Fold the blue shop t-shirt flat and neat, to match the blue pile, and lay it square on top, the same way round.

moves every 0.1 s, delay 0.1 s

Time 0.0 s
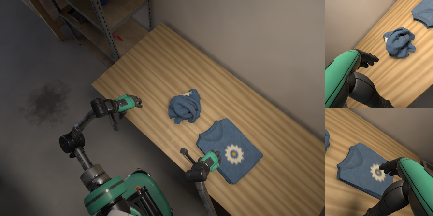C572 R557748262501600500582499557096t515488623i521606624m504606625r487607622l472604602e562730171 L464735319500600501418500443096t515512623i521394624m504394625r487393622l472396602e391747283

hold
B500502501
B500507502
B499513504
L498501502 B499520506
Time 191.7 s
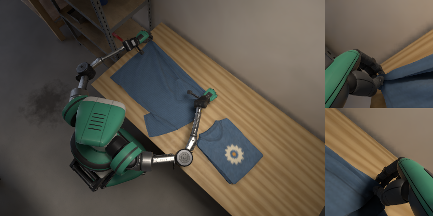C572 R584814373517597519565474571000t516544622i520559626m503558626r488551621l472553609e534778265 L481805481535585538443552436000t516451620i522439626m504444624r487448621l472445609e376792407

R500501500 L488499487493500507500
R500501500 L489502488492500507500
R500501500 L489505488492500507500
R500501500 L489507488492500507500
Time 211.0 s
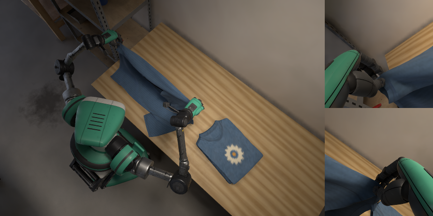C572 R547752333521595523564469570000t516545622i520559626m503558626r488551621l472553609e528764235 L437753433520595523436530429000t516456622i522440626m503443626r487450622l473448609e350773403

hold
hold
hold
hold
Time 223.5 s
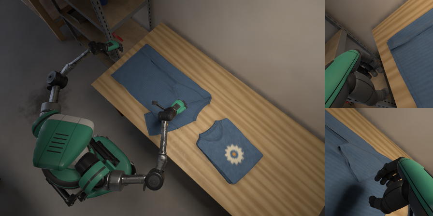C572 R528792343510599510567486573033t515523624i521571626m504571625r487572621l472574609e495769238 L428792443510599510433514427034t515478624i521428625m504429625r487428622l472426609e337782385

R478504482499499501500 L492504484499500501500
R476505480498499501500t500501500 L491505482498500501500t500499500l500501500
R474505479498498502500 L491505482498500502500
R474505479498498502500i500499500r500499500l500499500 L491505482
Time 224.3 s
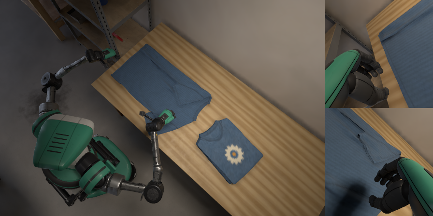C572 R509796327506600507564490576031t515524624i521569625m504570625r488570621l472573609e494772222 L422796429507600507433510426033t515477624i521429625m504429625r487429622l472427609e327784384

R474504479 L491505482m500501500
R474505479498499502500t500501500r500499500 L492506482498501502500
R474505479498498502500 L491505482
R474505479 L491504482498500501500l500501500
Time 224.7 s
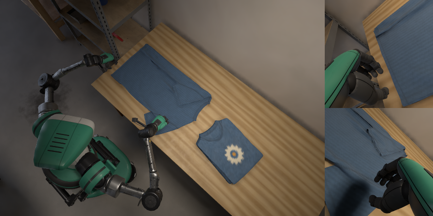C572 R498798319505600506563493578030t515524624i521569625m504569625r488570621l472572609e492772214 L418799422505600505433507426031t515476624i521430625m504430625r487430622l472427609e322785383

R477504481498499501500m500499500 L492504483498500501500e489496497
R480504484498499501500 L494504486
R485503488499499501500 L495503490499500501500
R489502491499499501500 L496502493
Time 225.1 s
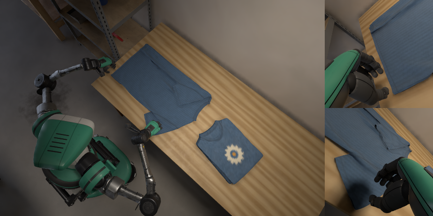C572 R488800311503600503561495579029t515525624i521568625m504569625r488569621l472572609e489772208 L415800415504600504433505426031t515476624i521430625m504430625r487430622l472428609e317784382

L498501495
R498500499
hold
hold
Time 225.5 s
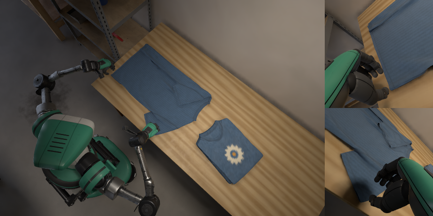C572 R485801309502600503561496579028t515525624i521568625m504568625r488569621l472572609e489773206 L414801413503600503433504426031t515476624i521430625m504430625r487430622l472428609e316784381

R500502500 L500502500
R500506500 L501505500
R501511500 L501511501
R502515500 L502514501501500499500
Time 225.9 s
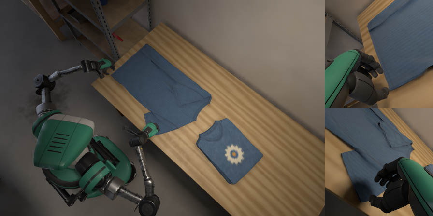C572 R485802309502600503561497579028t515525624i521568625m504568625r488569621l472572609e489773206 L414802413503600503433504426031t515476624i521430625m504430625r487430622l472428609e316784381

R502519500 L502517501
R502520500500501500500 L503519501501500499500
R502520500 L502519501501500499500
R502517501 L502517501501500499500
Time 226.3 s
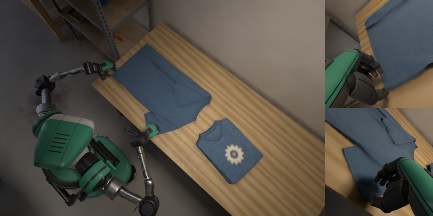C572 R486810309502600502561497579028t515525624i521568625m504568625r488569621l472572609e488775205 L415809413504600504433506426031t515476624i521430625m504430625r487430622l472428609e315786380

R501513500 L501512501
R501509500 L501508500
L500504500501500500500
R500501500
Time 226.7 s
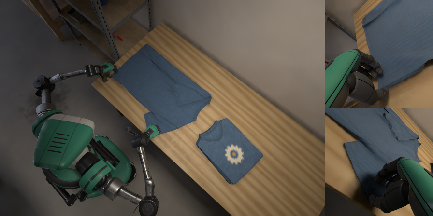C572 R487816309502600502561497579028t515525624i521568625m504568625r488569621l472572609e488776204 L416815414505600505433507426031t515476624i521430625m504430625r487430622l472428609e314787380

L500500500
hold
R500500500500500501500
hold
L500500500
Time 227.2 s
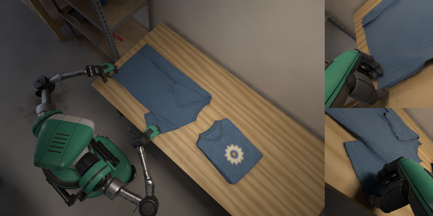C572 R487816309502600502561497579028t515525624i521568625m504568625r488569621l472572609e488776204 L416815414505600506433507426031t515476624i521430625m504430625r487430622l472428609e314788380

R500501500 L500501500
R500502500 L500502500
R500503500 L500503500
L500503500
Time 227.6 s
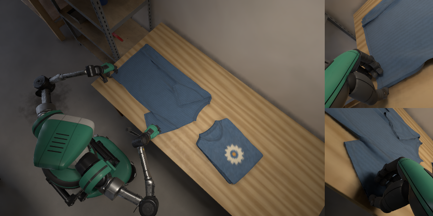C572 R487817309501600502561497579028t515525624i521568625m504568625r488569621l472572609e488776204 L416816414505600506433507426031t515476624i521430625m504430625r487430622l472428609e314788380

R499502500 L500503500
R499503500 L499502500
R500503500 L499502500
R500503499 L500502500
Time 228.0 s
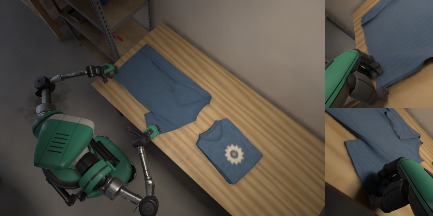C572 R487818309502600502561497579028t515525624i521568625m504568625r488569621l472572609e488777204 L416817414505600506433507426031t515476624i521430625m504430625r487430622l472428609e314788380

L501503500
hold
Rt499499500
hold
R500502500
hold
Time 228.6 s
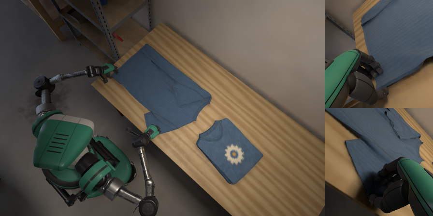C572 R487818309501600503561497579028t515526624i521568625m504568625r488569621l472572609e488777204 L416817414505600505433507426031t515476624i521430625m504430625r487430622l472428609e314788380

hold
hold
Rt499499501
hold
Rt499498501
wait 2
L500503500499500500500
R501502500499500501500
L500503501499500501500
Rt500503499i500498500r500495500l501494500 Lt500497500i500502500m500501500r500505500l500504500
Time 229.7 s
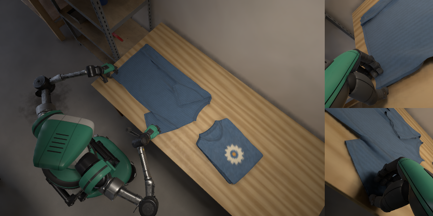C572 R487818309501600502561498579028t515526625i521568625m504568625r488569621l472572609e488777205 L416817414505600505433507426030t515475624i521430625m504430625r487430622l472428609e314788380

R500502500499500500500t500509498i500496499m500498499r500494500l501493500 Lt501487497i500508498m500503499r500506500l500506500
Rt501514496i500493498m500497499 Lt502477493i500512497m500506498
Rt501512497m500497499r500497500 Lt502477492i500512496m500507498r500503500l500504500
R500502500 Lt501489497i500507499m500504500r500503500
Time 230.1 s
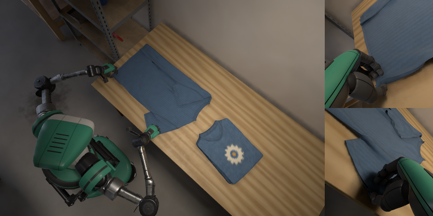C572 R487818309501600501561499579018t515533623i521565625m504567624r488564621l473565609e488777205 L416818414504600504433506426014t516464622i521437624m504434624r487435622l472433609e315788380

Rt500501500l500499500 L500501499t499502502i500501501r500503500l500503500
R500502499t500497501i500500501r500499500 L500502499t499506503i500500501r500503500l500503500
Rt499495502i500501501m500500501l500498500 Lt499506503r500504500l500504500
Rt499495502r500499500 L500503500t499506502m500500501
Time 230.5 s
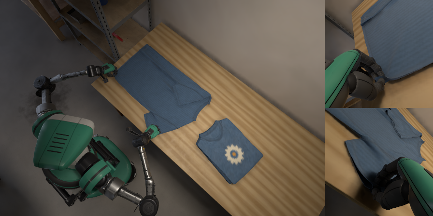C572 R487818309501600501561499579010t516539622i521562624m504565624r488562621l473564609e488777205 L416818414504600504433506426004t516458621i521441624m504437624r487439622l472437609e314788380

R500503500r500498500 Lt500505502i500499501
Rt500500501i500499500m500499500l500499500 L500504500t500504501
Lt500505501i500497501m500499501r500497500l500497500
Rt500505499i500497500m500498500r500499500l500499500 L500504500t500505501r500496500l500496500
R500503500t501512495i500493498m500496499r500499500l500498500 Lt499505502r500495500l500495500
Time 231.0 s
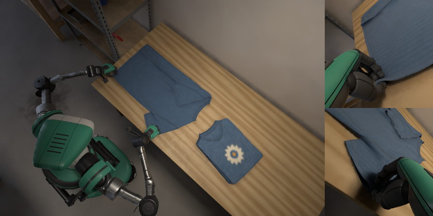C572 R487818309501600501561498579012t515536623i521562624m504564624r488560621l473562609e488777205 L416817414504600505433506426010t516464623i521441624m504438624r487441622l472439609e314788380

Rt502520491i499488496m500493498r500498500 L500503500t500503501m500498501r500501500l500501500
R500502500t502518492i499489496m500493498 Lt500496499i500501500m500500501r500504500l501504500
Rt502514494m500496499 Lt501488496i500506498m500503499
Rr500499500l500499500 Lt502481493i500510497m500505499
